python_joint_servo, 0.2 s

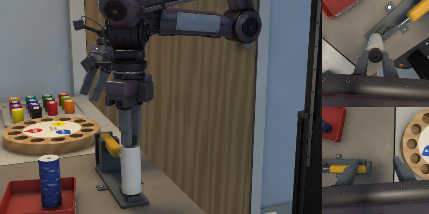R joints -12 0 6 112 -6 -75 6, 474 -265 183, 42 -4 -91, -9 -100 0, 70. L joints 58 3 -76 55 -79 -32 78, 497 -12 143, 0 0 -100, -83 -55 0, 26. Torso joints 946. Base. Camera 913 781 428, -51 -83 -24, -85 53 -1
right.servo_j([-0.212, -0.001, 0.113, 1.962, -0.113, -1.310, 0.105])
right.gripper.move(0.070)
left.servo_j([1.019, 0.052, -1.330, 0.956, -1.377, -0.564, 1.365])
left.gripper.move(0.026)
torso.move(0.946)
base.move(0.000, 0.000, 0.000)

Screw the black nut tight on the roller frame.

right.servo_j([-0.211, -0.004, 0.116, 1.962, -0.115, -1.310, 0.103])
left.servo_j([1.066, 0.052, -1.427, 0.964, -1.347, -0.475, 0.894])
left.gripper.move(0.000)
